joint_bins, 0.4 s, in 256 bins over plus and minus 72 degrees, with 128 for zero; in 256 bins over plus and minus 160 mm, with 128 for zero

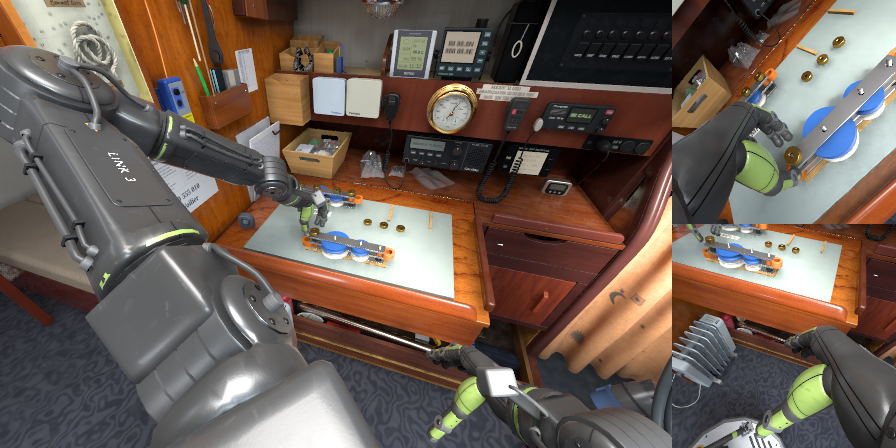R joints 24 -7 -44 120 -146 101 -145, 281 141 64, -42 30 -86, 73 67 -12, 96, tips 15 -12 123, 21 106 124, 4 106 125, -13 107 122, -28 104 102. L joints 32 124 -68 116 69 -20 52, 293 580 79, 2 1 -100, -89 -46 -2, 36, tips 15 -21 125, 24 -72 126, 6 -72 125, -9 -39 65, -21 -39 59. Torso joints 347. Base. Head 59 38. Camera 64 78 527, 40 67 -62, 86 -51 0

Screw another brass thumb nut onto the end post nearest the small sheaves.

128 128 128 128 128 128 128 255 128 128 128 128 128 128 128 128 128 128 128 128 128 128 128 126 131 131 128 135 129 124 95 128 128 128 128 128 128 128 128 128 127 127 128 128 128 128 128 128 128 128 128 128
